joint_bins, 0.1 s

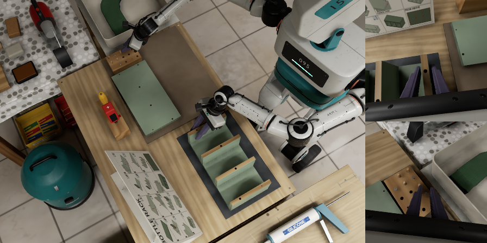R joints 85 78 -99 75 60 -58 -114, 504 -704 64, 32 -48 -82, -84 -55 0, 20. L joints 87 -10 -95 68 62 -74 -109, 553 -148 86, 47 -10 -88, -21 -98 0, 30. Torso joints 331. Base. Camera 937 314 1628, -22 -32 -92, -75 66 -5

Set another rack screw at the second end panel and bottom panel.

128 128 128 128 128 128 128 3 128 128 128 128 128 128 128 59 128 128 128 128
